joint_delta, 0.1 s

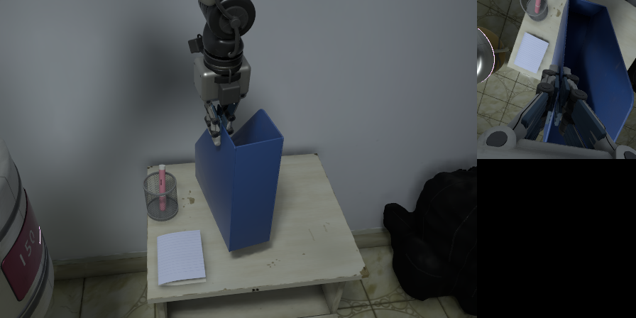R joints -23 45 102 15 32 88, 469 223 349, -3 14 -99, 98 21 0, 3. Torso joints 54. Camera 389 -463 872, 13 75 -65, 99 -15 3

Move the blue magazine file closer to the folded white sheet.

R500560489524452473497
